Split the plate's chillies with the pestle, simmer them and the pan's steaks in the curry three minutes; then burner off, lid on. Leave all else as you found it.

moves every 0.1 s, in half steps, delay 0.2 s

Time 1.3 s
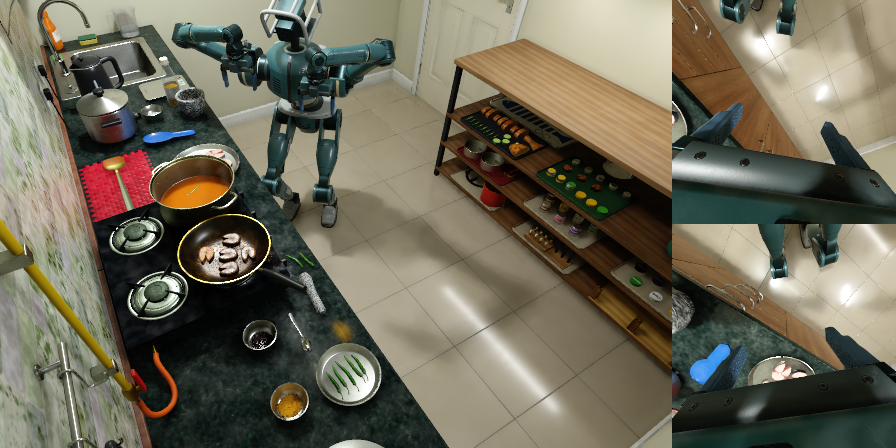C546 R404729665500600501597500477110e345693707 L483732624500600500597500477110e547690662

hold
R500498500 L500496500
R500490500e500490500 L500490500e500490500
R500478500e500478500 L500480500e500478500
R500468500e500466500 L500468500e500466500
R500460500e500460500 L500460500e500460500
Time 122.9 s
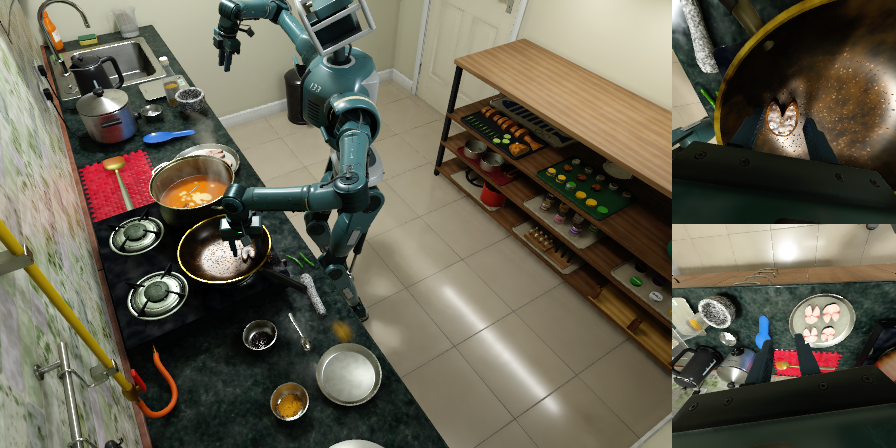C546 R396697645474596502561519423030e444668706 L436748460500600500400500490056e509680453

L499504498500500500497
L499504498500500500496
L499504498
L499504498500500503497
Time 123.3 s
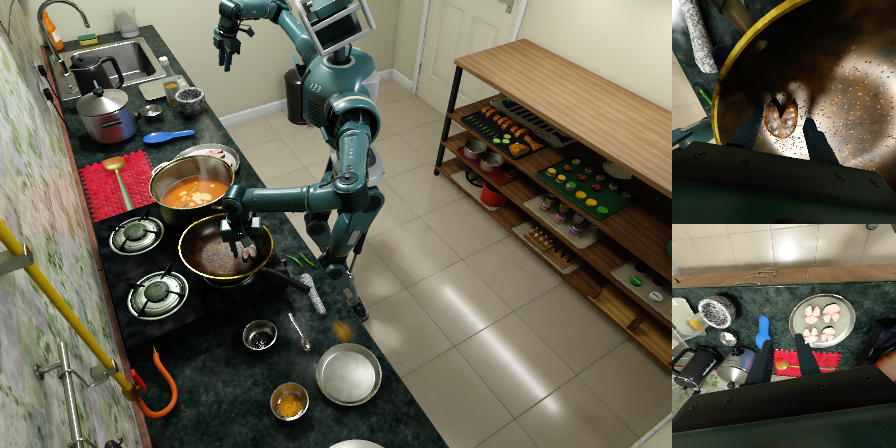C546 R396697645474596502561519423030e444668706 L436748460501600500401501490052e509680453

hold
L500504497501500502497
hold
L499504498498500501497
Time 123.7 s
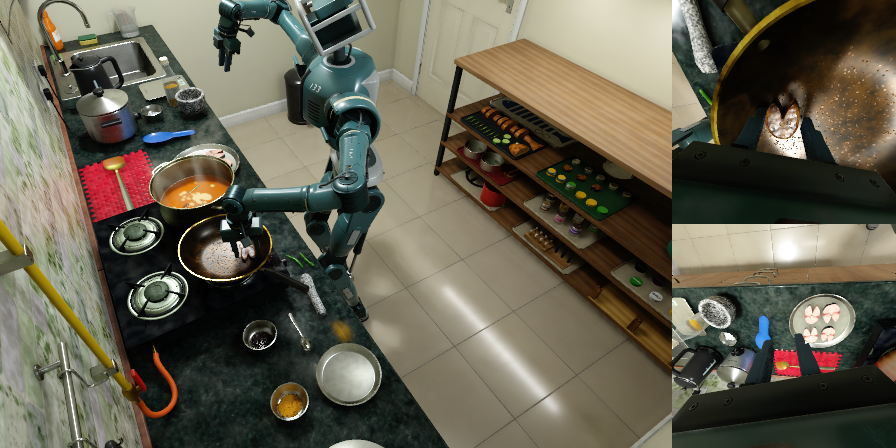C546 R396697645474596502561519423030e444668706 L436748460501600500400501490046e509680453

L499506498498500501500
L500504500501500502497
L500506500501500502500
hold
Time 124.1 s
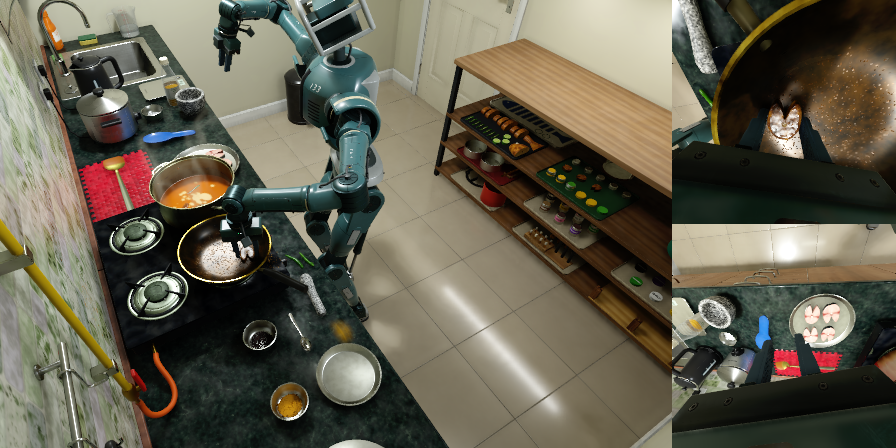C546 R396697645474596502561519423030e444668706 L436748460501600500400501490043e509680453

hold
hold
L499474498
L500442500
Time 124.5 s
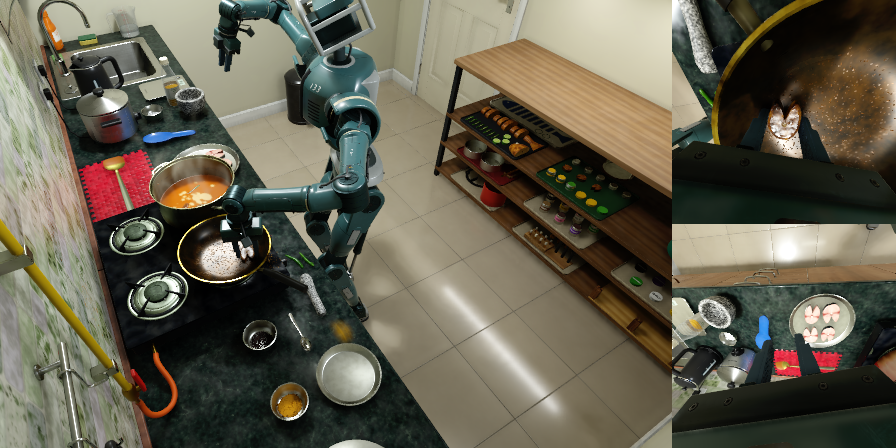C546 R396697645474596502561519423030e444668706 L436748460500600500400500490041e509680453

L500414500
L498402504500498500500
L490400516500494500500
L479406534500490500500e473464505
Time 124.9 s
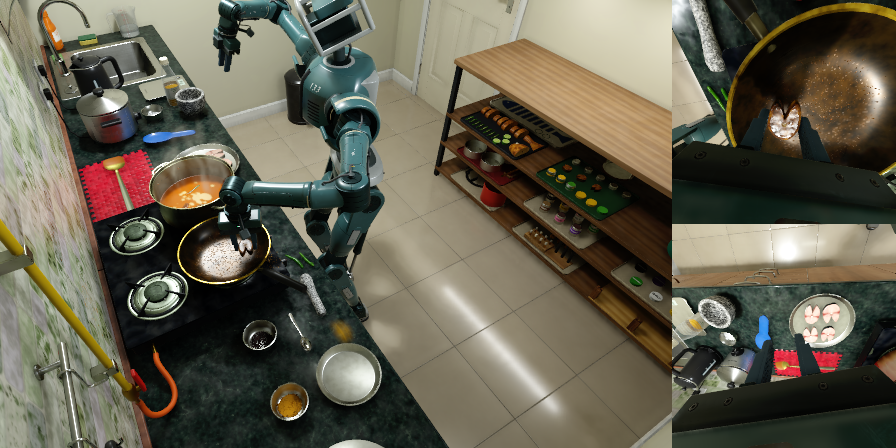C546 R396697645474596502561519423030e444668706 L436735460500600500401500490041e510678453

L462426560500484500500
L446450581500476500500
L435476599500470500500
L432492604500468500500
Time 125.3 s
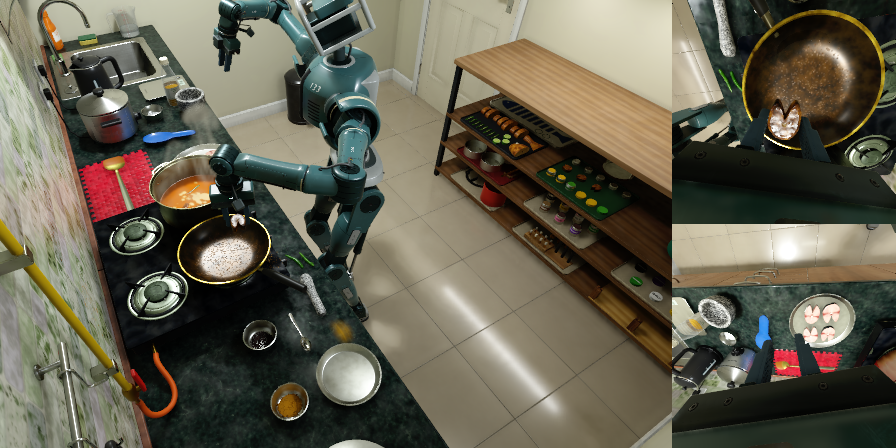C546 R396697645474596502561519423030e444668706 L430717469500600500402500480041e501670455

L431500607502468499500
L431502607502468499500e408468543
L433512603500470500500e412474548
L438526593501472502500e420486548
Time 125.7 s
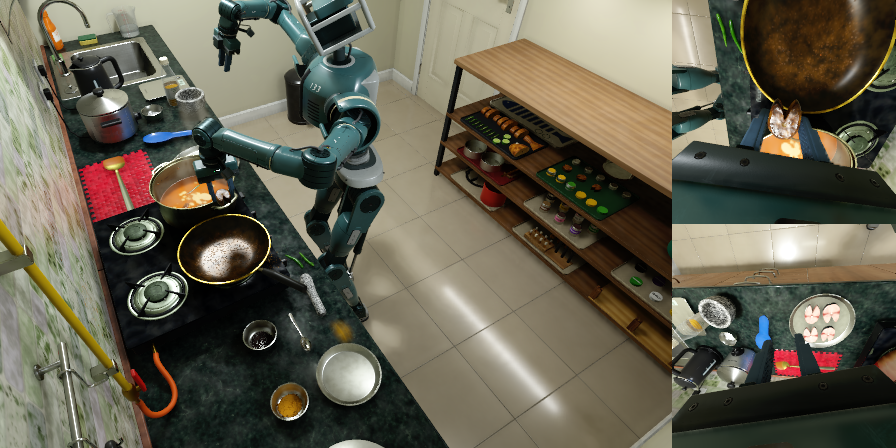C546 R396697645474596503561519423030e444668706 L416715492501600500409501458041e481663462

L457556566501478502500
L476584537501488502500
L491594513501496502500
L497590503
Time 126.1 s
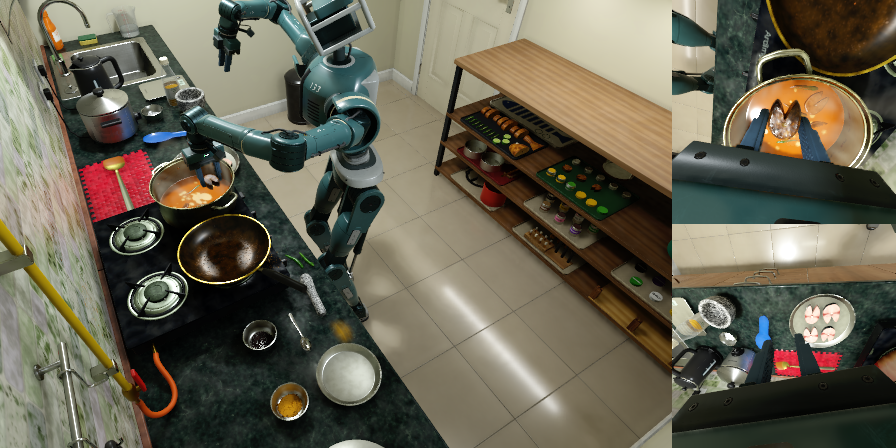C546 R396697645474597502561519423030e444668706 L405724509501600500418500442041e468664470

L499574498
L502556499500500500513
L502528499
L502510499
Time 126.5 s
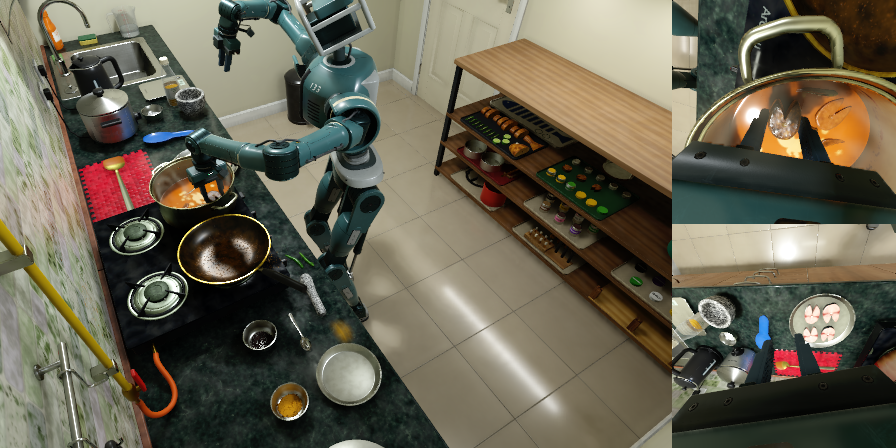C546 R396697645474596502561519423030e444668706 L404742510500600500419500442041e466671470

hold
L500494500
L500468500
L497436500500500500504
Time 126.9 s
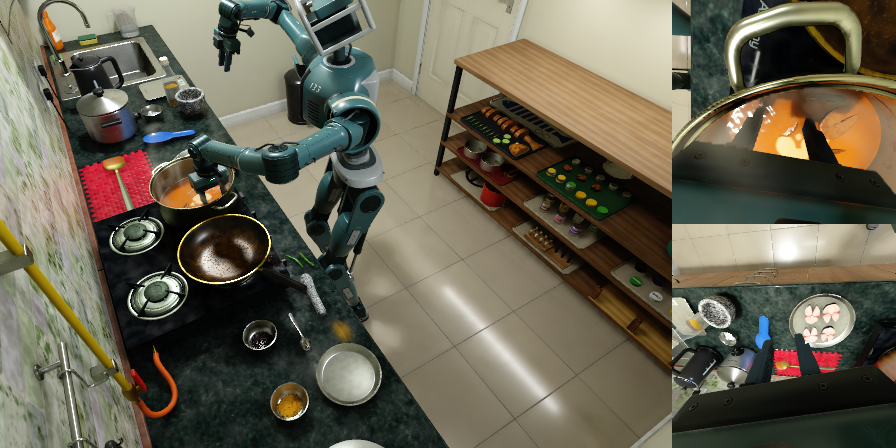C546 R396697645474596502561519423030e444668706 L404744510500600500419500442054e466671470

L494410500
L489396499500500500520
L474396501
L457404500500500500523e478460532
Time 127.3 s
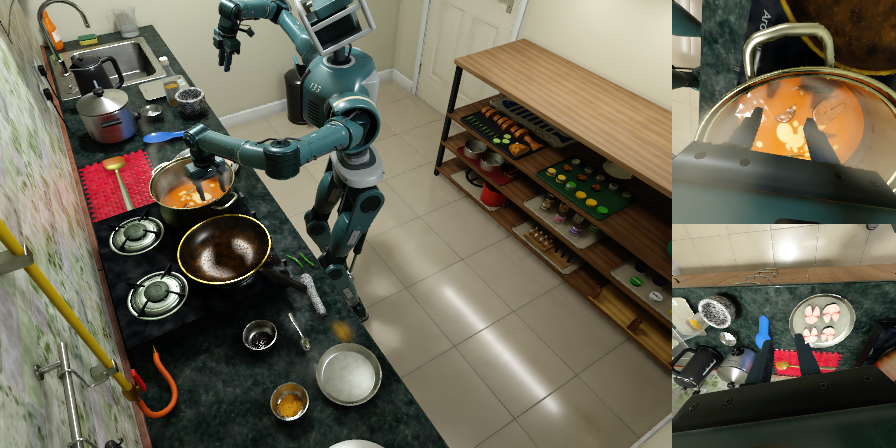C546 R396697645474596502561519423030e444668706 L403729510500600500419500442062e467665471

L449422499e469466540
L452446499
L470474499
hold
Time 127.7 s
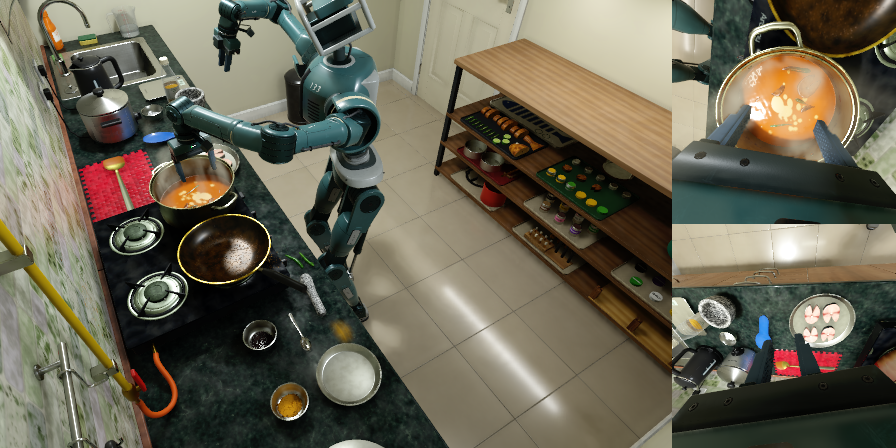C546 R396697645474596502561519423030e444668706 L394711509500600500419500441090e461658478

L500500500
L500500500
hold
hold
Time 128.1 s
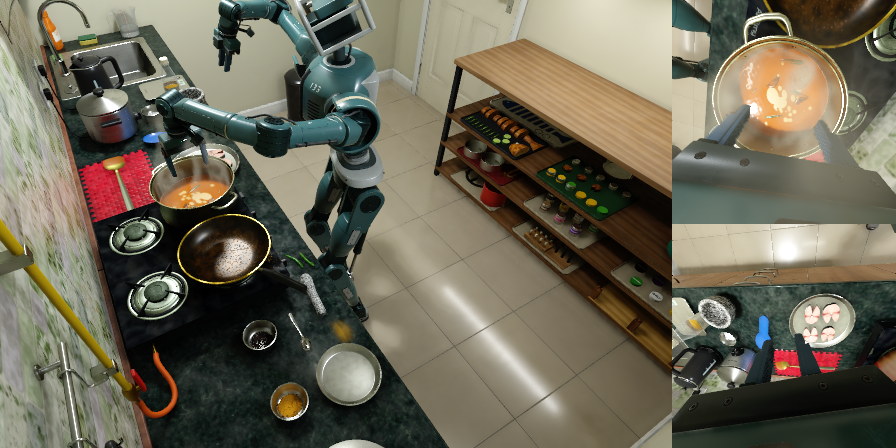C546 R396697645474596502561519423030e444668706 L392708510500600500419500441090e461658479

hold
hold
hold
hold
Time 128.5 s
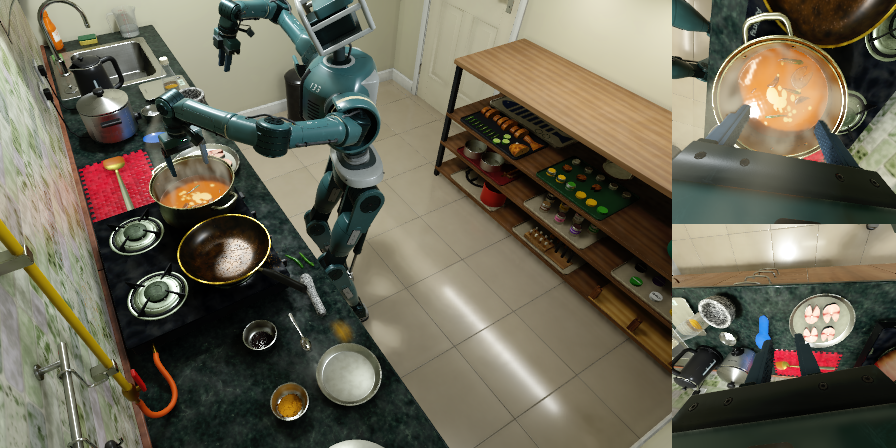C546 R396697645474596502561519423030e444668706 L392708509500600500419500441090e460658479

hold
hold
hold
hold
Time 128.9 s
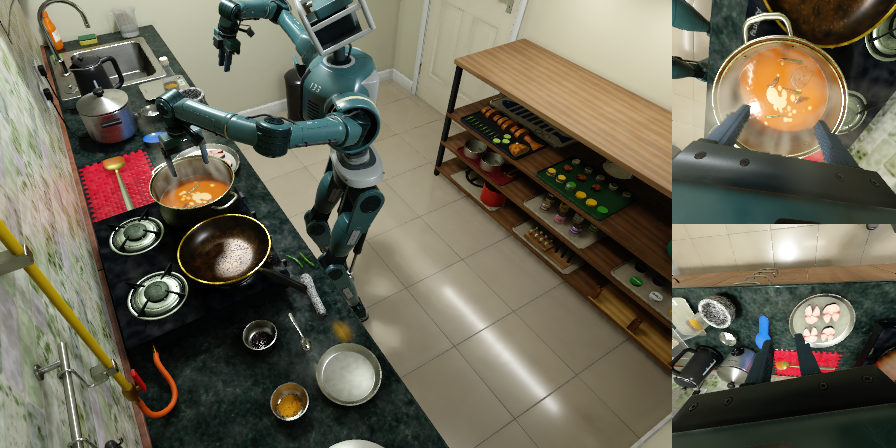C546 R396697645474596502561519423030e444668706 L392708510500600500419500441090e460658479

hold
hold
hold
hold
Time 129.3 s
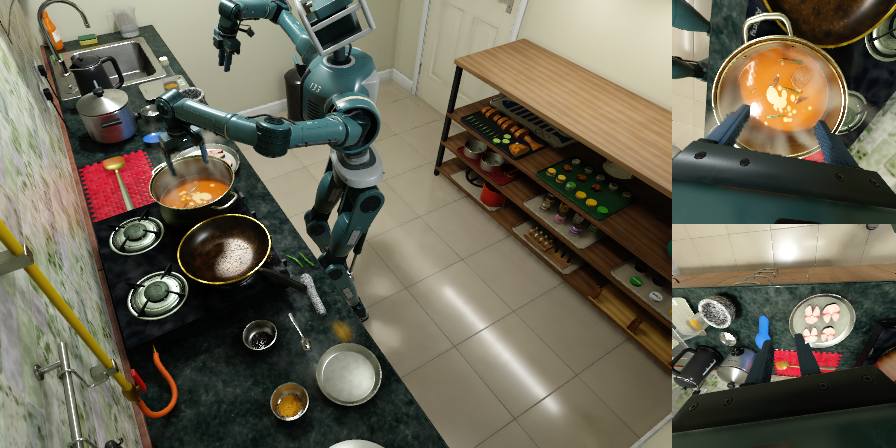C546 R396697645474596502561519423030e444668706 L392708509500600500419500441090e461658479

hold
hold
hold
hold
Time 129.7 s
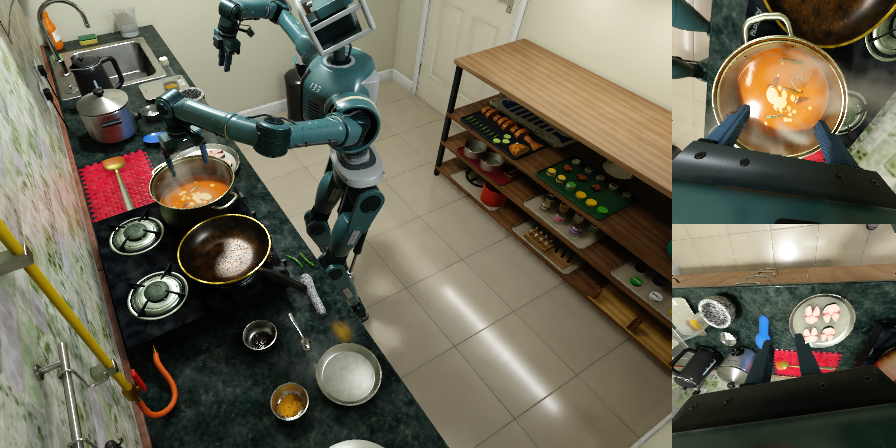C546 R396697645474596502561519423030e444668706 L392708509500600500419500441090e461658479

hold
L483486496508498506506
L464470492516494512515
L447454488524492519500
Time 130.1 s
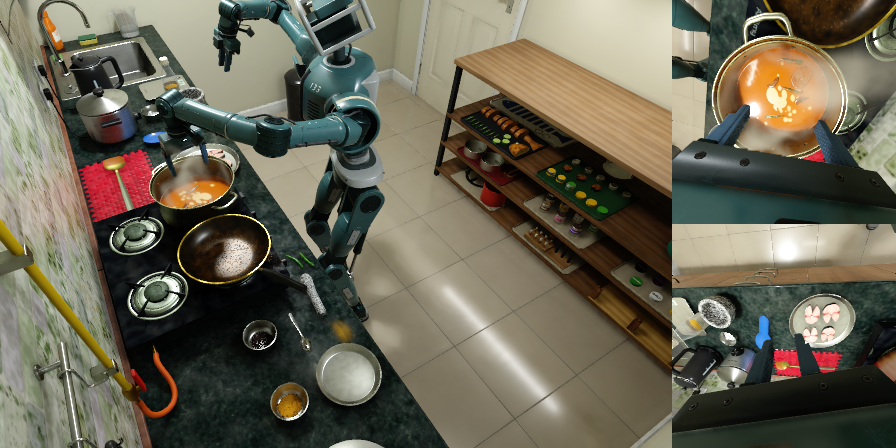C546 R396697645474596502561519423030e444668706 L392708509499600501419500441091e461658479

L439448487527492522506
L443450489524492519500
L457462493519494516500
L476480497511496509500
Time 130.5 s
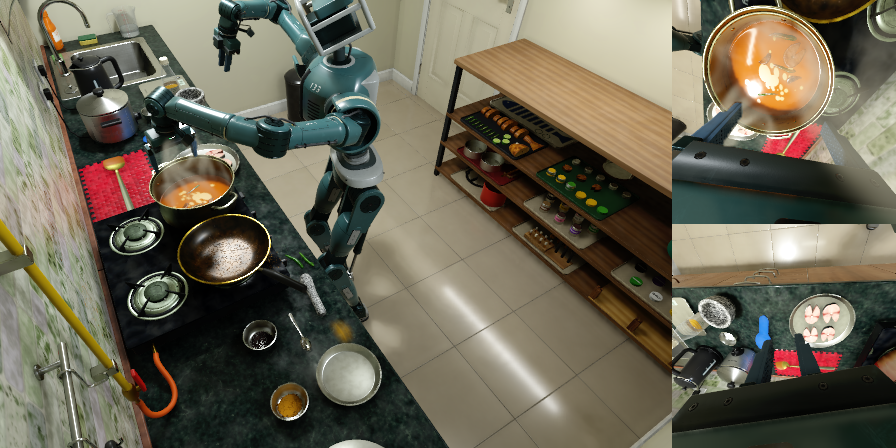C546 R396697645474596502561519423030e444668706 L380698507486597518423500437110e459659480

hold
hold
hold
hold
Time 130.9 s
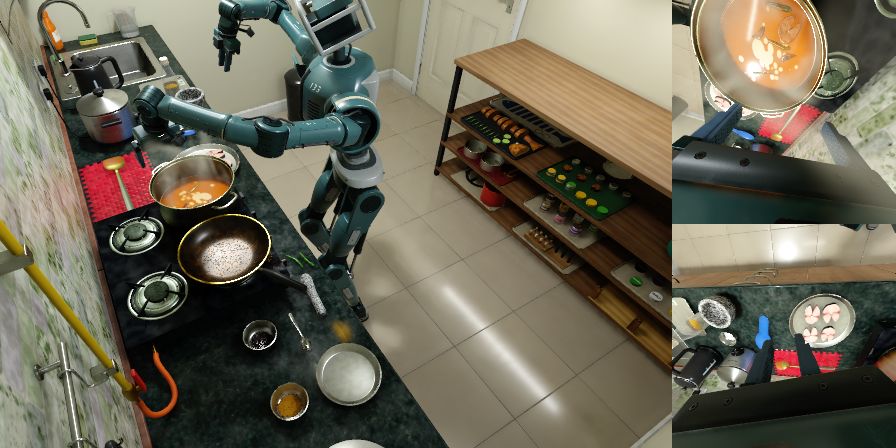C546 R396697645474596502561519423030e444668706 L376694506480595524424500435110e459659480

hold
B498497505
B496492514
B493485524
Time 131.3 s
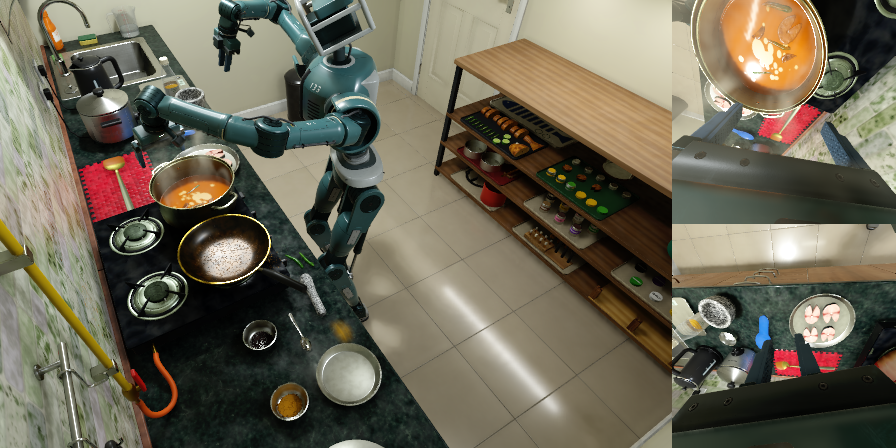C546 R396697645474596502561519423030e444668706 L376695506480595524424500435110e459659481

B491480533
B489475542
B488470549
B486467553
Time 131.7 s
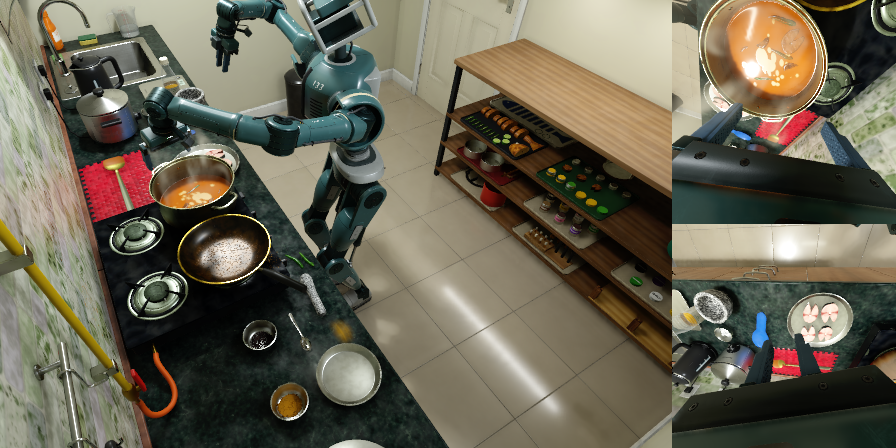C546 R393697643474596500567519428030e435668708 L384695503478595522429500429110e471659485

B485464558
B484463560
B485463561
B485464559
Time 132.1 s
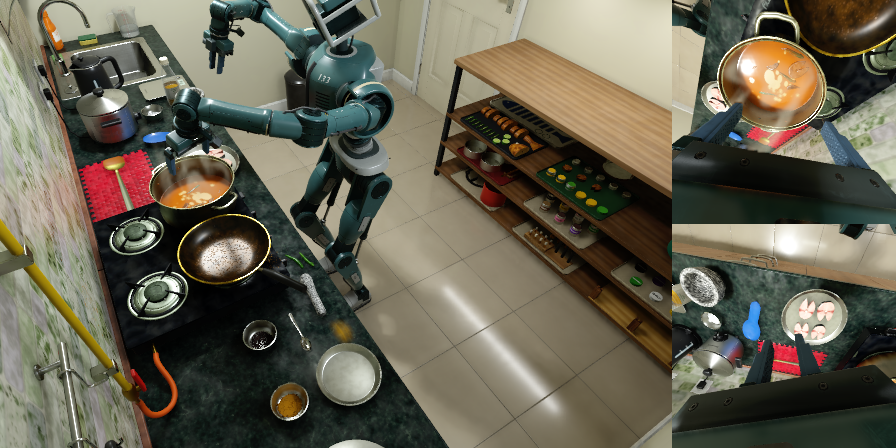C546 R387697639474597496578519440030e417668710 L401694499475595518442500419110e491659496

L499500498 B486465557
B486468553
B488472546
B490477539
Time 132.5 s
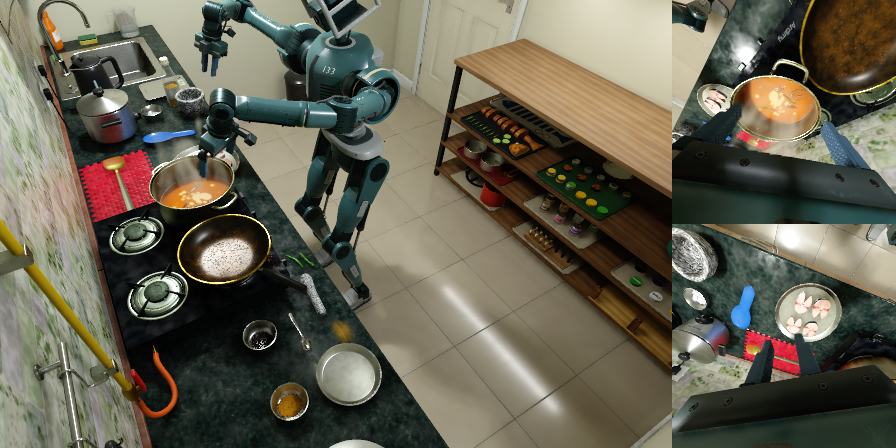C546 R382697633475597492587519455030e400668708 L420694498472595514457500410110e509659510

B492482530
B494487521
B497493511
hold
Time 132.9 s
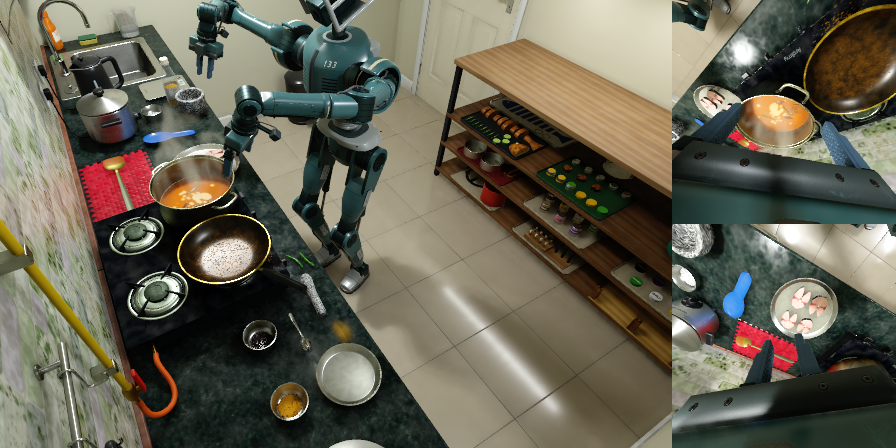C546 R380697629476597489592519465030e390668706 L432694499471595510467500406110e517659519

hold
hold
hold
hold
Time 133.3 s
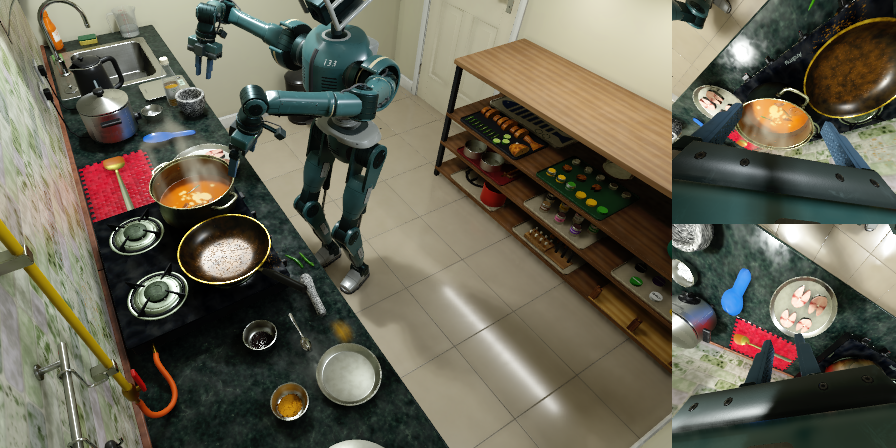C546 R379697628476597489592519466030e390668706 L433695499471595510468500405110e518659520

hold
hold
hold
hold
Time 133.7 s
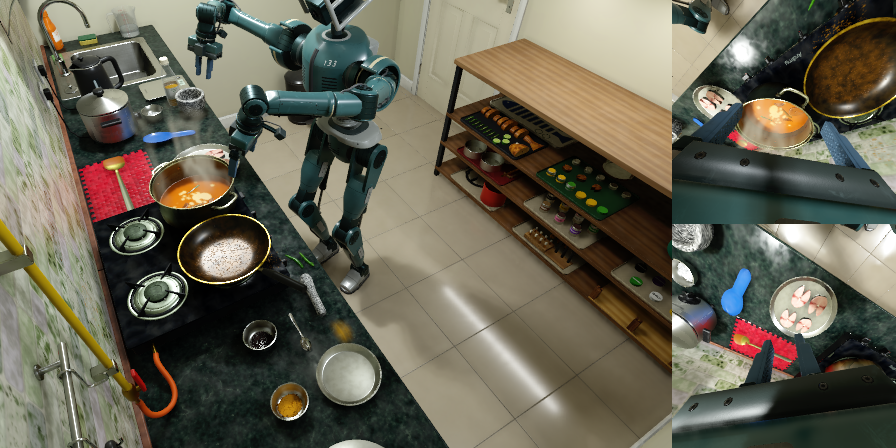C546 R380697629476596489592519466030e390668706 L433694499471595510468500405110e518659520

hold
hold
hold
hold
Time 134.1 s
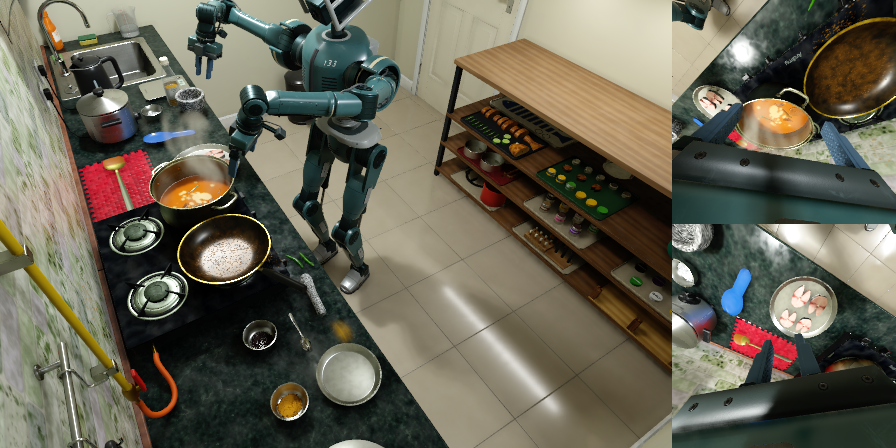C546 R380697629476596489592519466030e390668706 L433694499471595510468500405110e518659520

hold
hold
hold
hold
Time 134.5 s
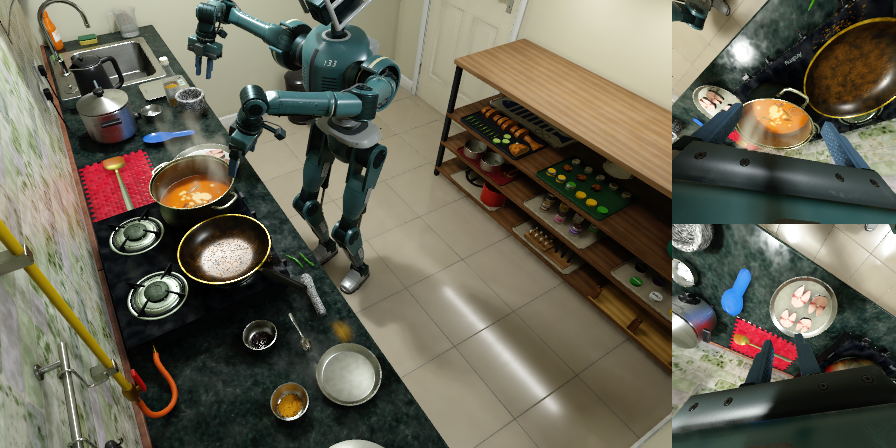C546 R380697629476596489592519466030e390668706 L433694499471595510468500405110e518659520

hold
hold
hold
hold
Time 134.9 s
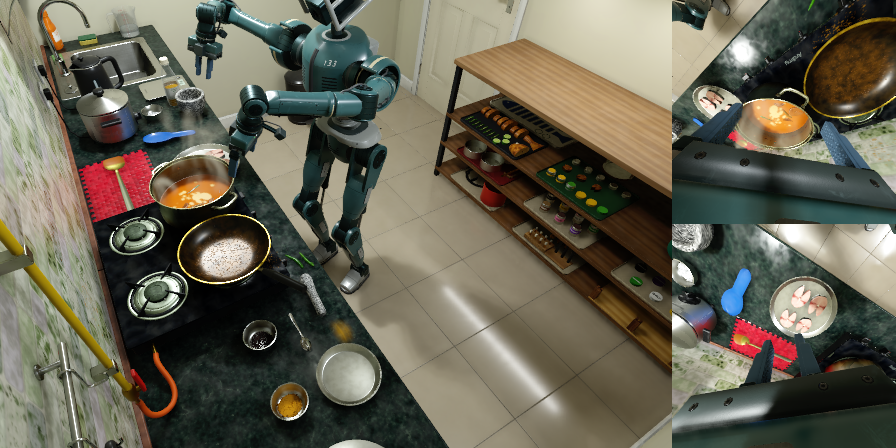C546 R380697629476596489592519466030e390668706 L433694499471595510468500405110e518659520

hold
hold
hold
hold
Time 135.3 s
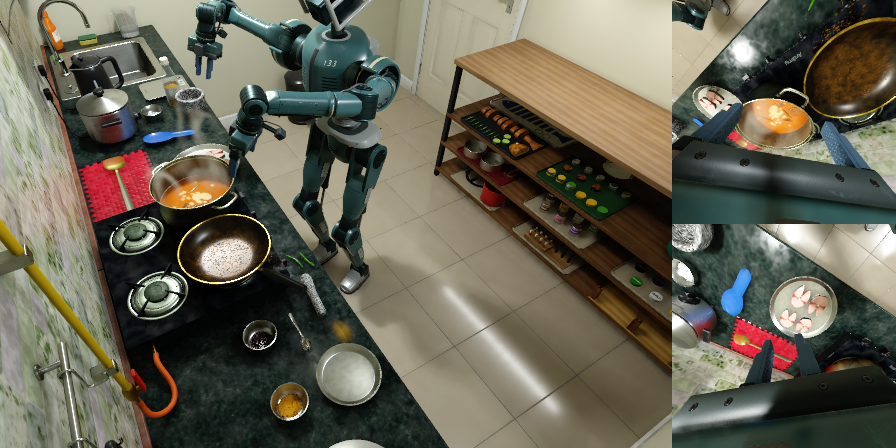C546 R380697629476596489592519466030e390668706 L433694499471595510468500405110e518659520

hold
hold
hold
hold
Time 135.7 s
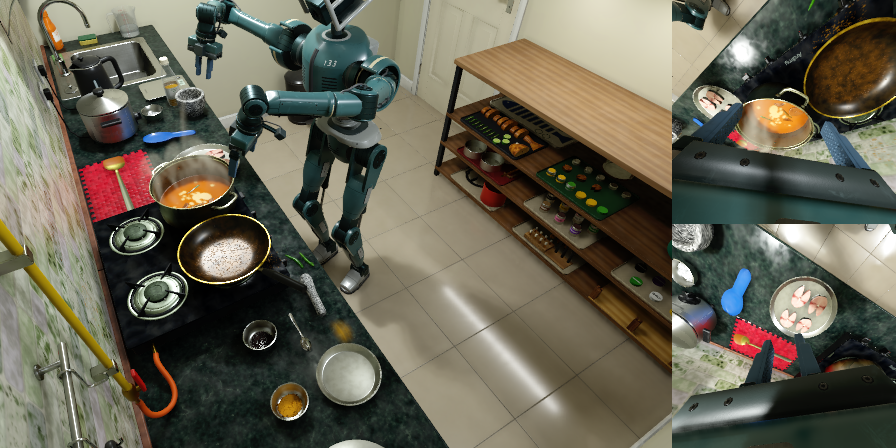C546 R380697629476596489592519466030e390668706 L433694499471595510468500405110e518659520

hold
hold
hold
hold
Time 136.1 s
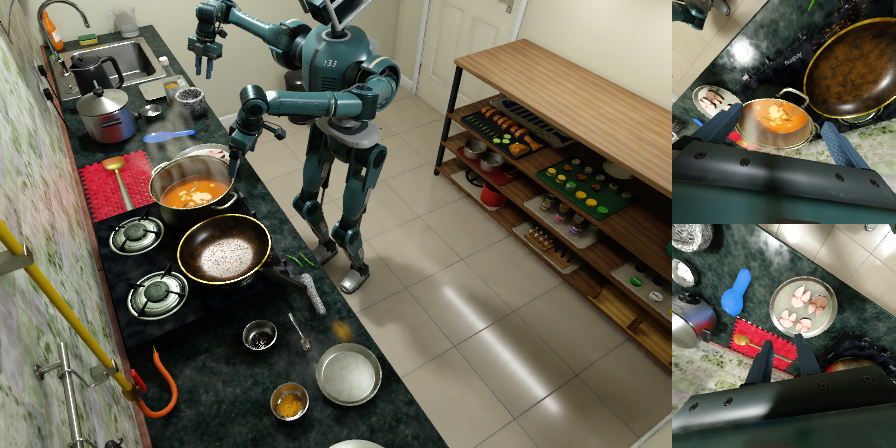C546 R380697629476596489592519466030e390668706 L433694499471595510468500405110e518659520

hold
hold
hold
hold
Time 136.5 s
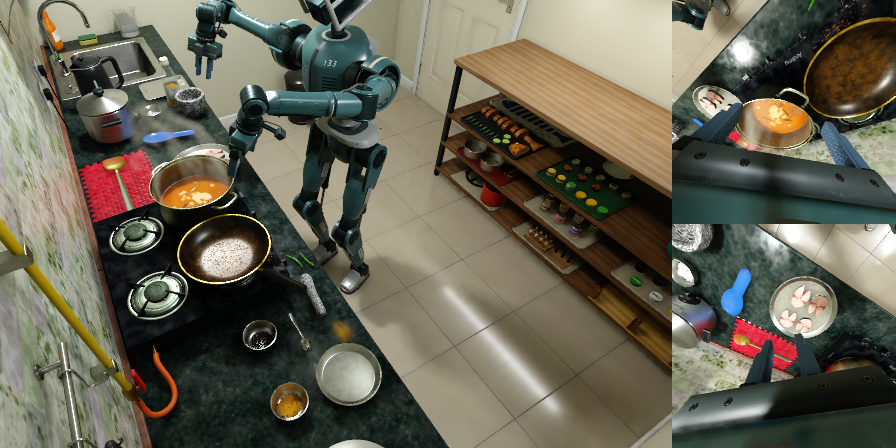C546 R380697629476596489592519466030e390668706 L433694499471595510468500405110e518659520

hold
hold
hold
hold
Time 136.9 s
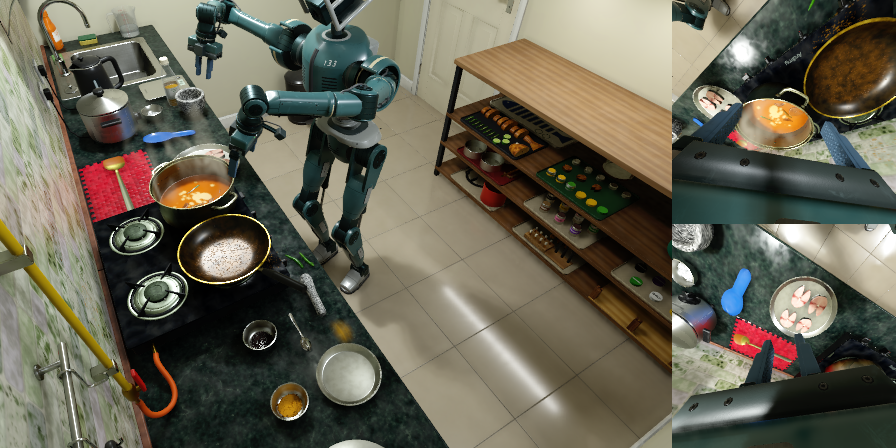C546 R380697629476596489592519466030e390668706 L433694499471595510468500405110e518659520

hold
hold
hold
hold
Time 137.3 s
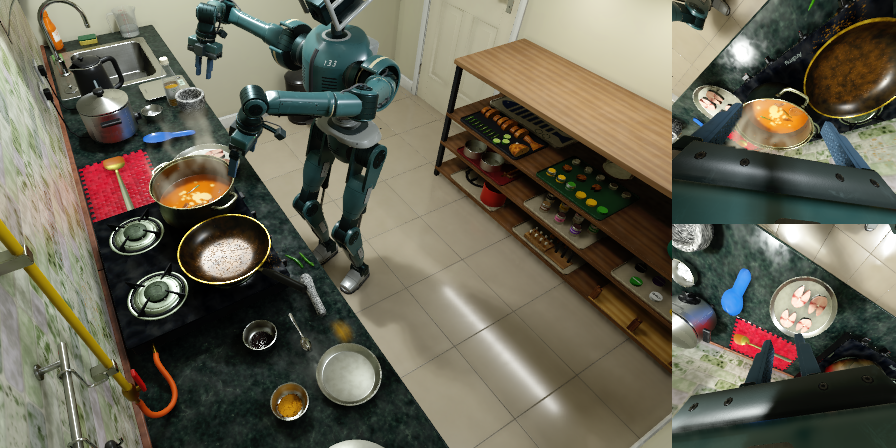C546 R380697629476596489592519466030e390668706 L433694499471595510468500405110e518659520

hold
hold
hold
hold
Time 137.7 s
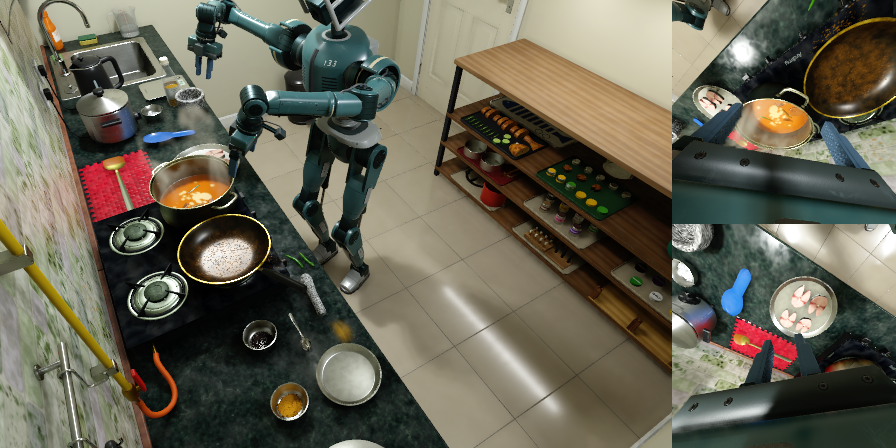C546 R380697629476596489592519466030e390668706 L433694499471595510468500405110e518659520

hold
hold
hold
hold
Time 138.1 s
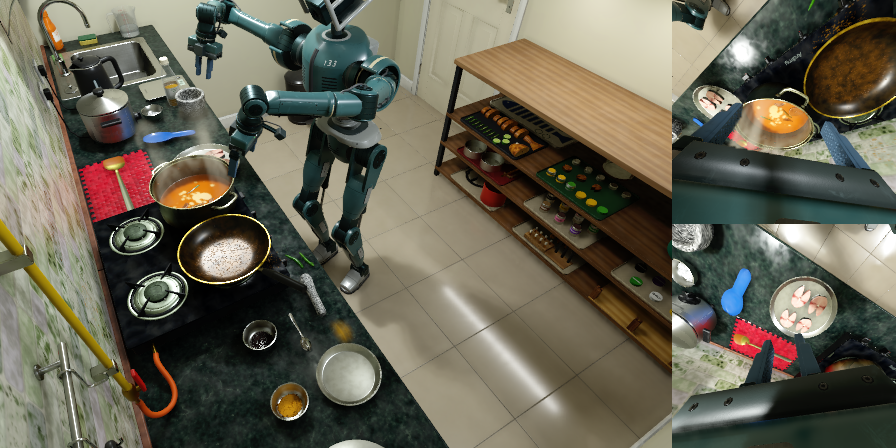C546 R380697629476596489592519466030e390668706 L433694499471595510468500405110e518659520

hold
hold
hold
hold
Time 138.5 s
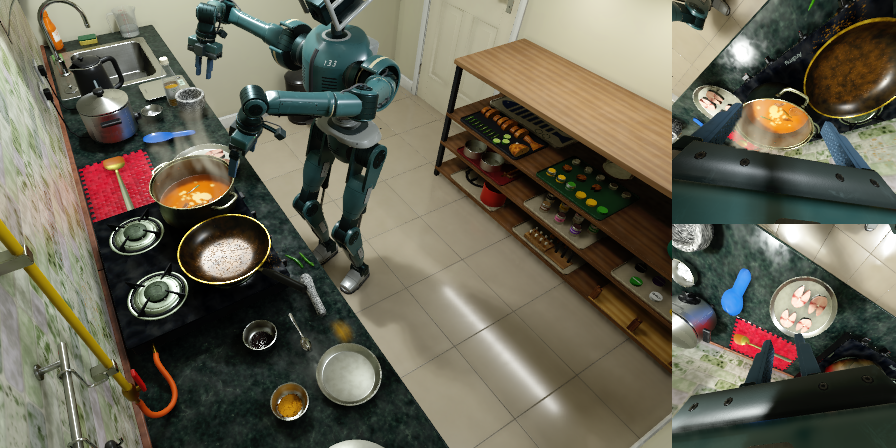C546 R380697629476596489592519466030e390668706 L433694499471595510468500405110e518659520

hold
hold
hold
hold
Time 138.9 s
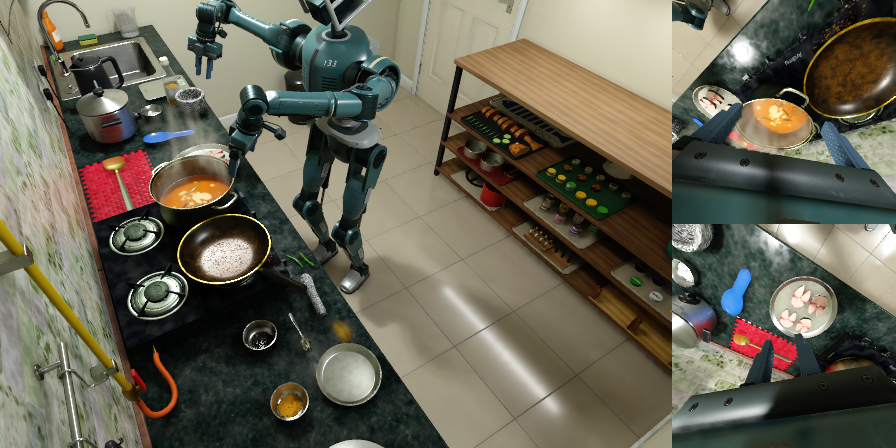C546 R380697629476596489592519466030e390668706 L433694499471595510468500405110e518659520

hold
hold
hold
hold
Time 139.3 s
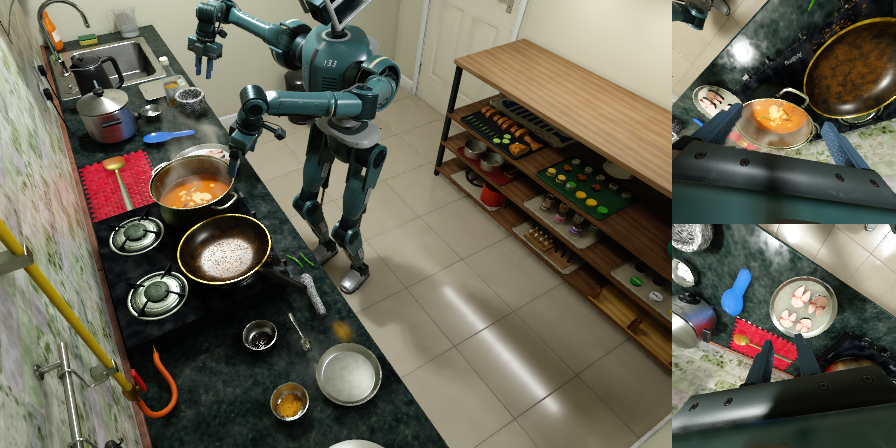C546 R380697629476596489592519466030e390668706 L433694499471595510468500405110e518659520

hold
hold
hold
hold
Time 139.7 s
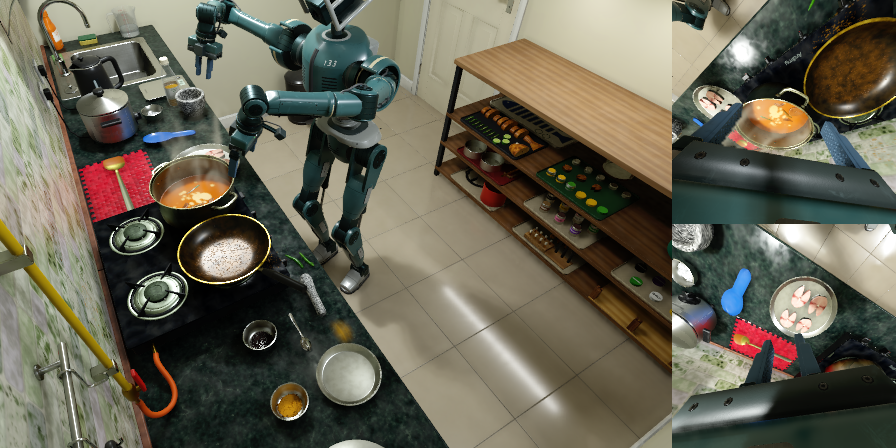C546 R380697629476596489592519466030e390668706 L433694499471595510468500405110e518659520

hold
hold
hold
hold
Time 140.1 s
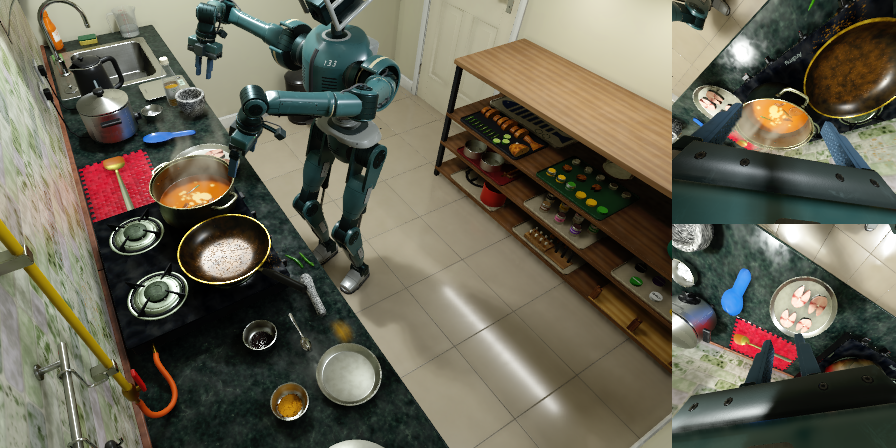C546 R380697629476596489592519466030e390668706 L433694499471595510468500405110e518659520

hold
hold
hold
hold
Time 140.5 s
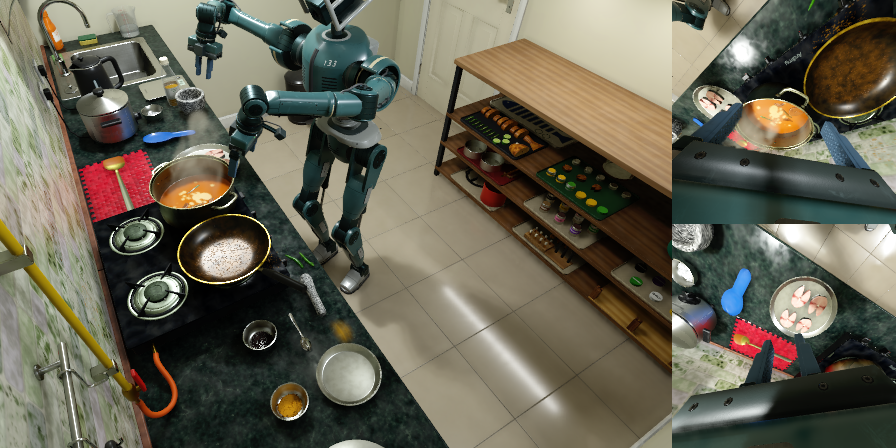C546 R380697629476596489592519466030e390668706 L433694499471595510468500405110e518659520

hold
hold
hold
hold
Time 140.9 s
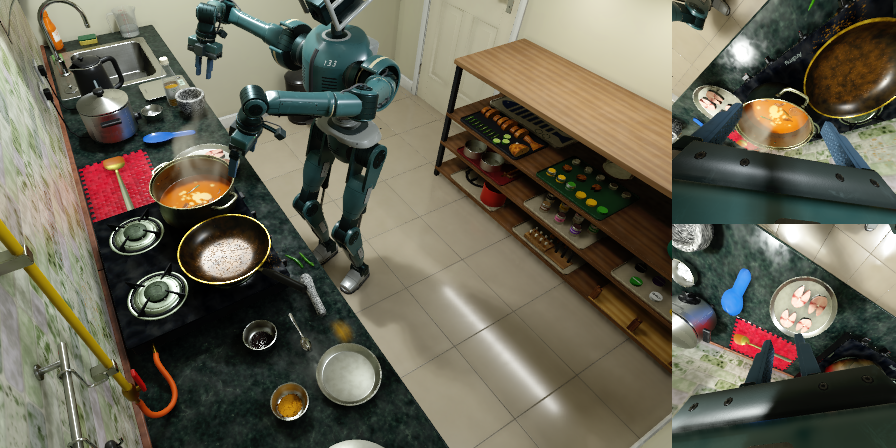C546 R380697629476596489592519466030e390668706 L433694499471595510468500405110e518659520

hold
hold
hold
hold
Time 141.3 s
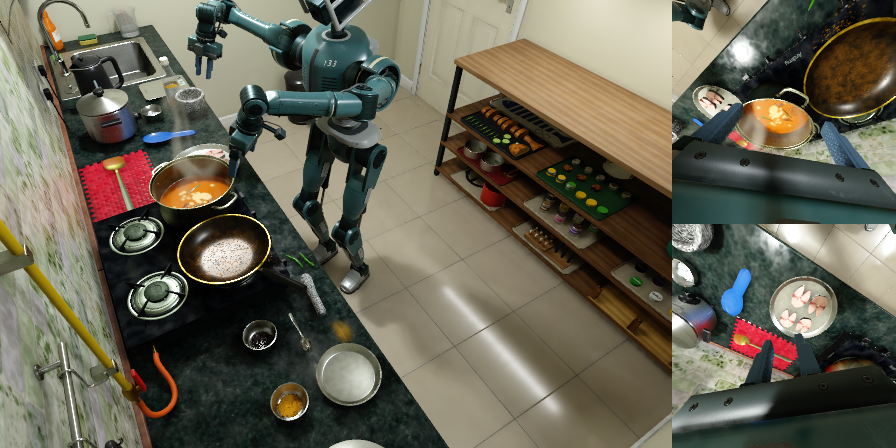C546 R380697629476596489592519466030e390668706 L433694499471595510468500405110e518659520

hold
hold
hold
hold
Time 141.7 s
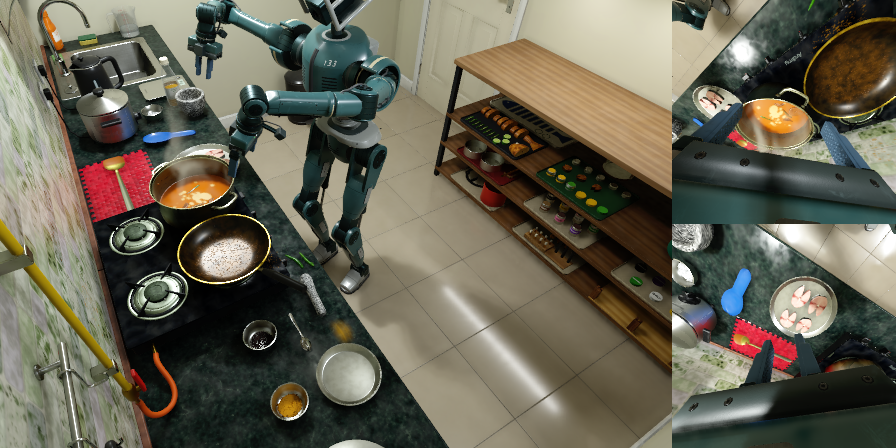C546 R380697629476596489592519466030e390668706 L433694499471595510468500405110e518659520

hold
hold
hold
hold
